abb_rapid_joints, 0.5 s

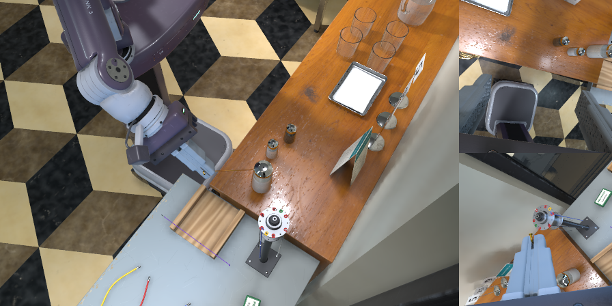R joints 36 13 0 103 -132 -38 -26, 513 -387 552, 70 6 -71, -46 -72 -52, 1. L joints 24 7 -9 135 34 40 135, 378 240 443, 31 -26 -91, 3 -96 28, 94. Torso joints 849. Base. Camera 711 -598 1170, -26 37 -89, 84 54 -2
T_ROB_R: MoveAbsJ [35.7,13.0,-0.3,102.8,-131.6,-37.9,-25.5], vmax, fine, tool0;
T_ROB_R: g_MoveTo 0.5;
T_ROB_L: MoveAbsJ [23.8,7.5,-8.6,135.1,34.3,40.2,135.2], vmax, fine, tool0;
T_ROB_L: g_MoveTo 94.0;
Set_torso [848.6];
Set_base [0.0,0.0,0.0];

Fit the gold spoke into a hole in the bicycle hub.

T_ROB_R: MoveAbsJ [29.8,27.3,-8.3,75.3,-147.1,-51.5,-32.0], vmax, fine, tool0;
